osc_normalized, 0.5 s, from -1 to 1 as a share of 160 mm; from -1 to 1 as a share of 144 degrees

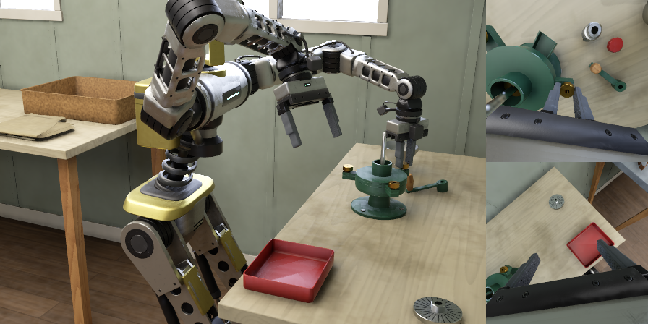R 366 -152 1092, 44 -25 -86, -50 -87 0, 110. L 514 276 918, 0 0 -100, 66 75 0, 25. Base. Camera 637 -1287 1425, -34 88 -32, 93 36 0

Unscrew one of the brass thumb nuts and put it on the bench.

[0.000, 0.000, 0.000, 0.000, 0.000, 0.000, -1.00, 0.001, 0.000, 0.002, 0.000, 0.000, 0.417, 0.74, 0.000, 0.000, 0.000]
